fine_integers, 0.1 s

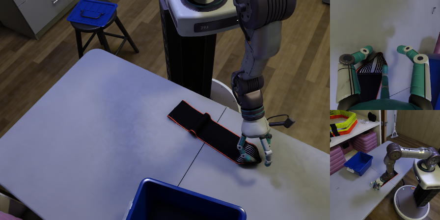R 508 30 41, 65 4 -76, 44 -84 32, 55, tips 0 -35 123, 30 17 123, -30 17 123. Camera 748 -248 799, -53 6 -85, 24 97 -8
50794,2967,4057,26894,8148,10028,5529,0,-3458,12310,2966,1712,12342,-2963,1711,12342

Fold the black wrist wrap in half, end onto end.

50809,2989,3495,26917,8184,10048,5553,0,-3499,12312,2964,1781,12347,-2962,1779,12347
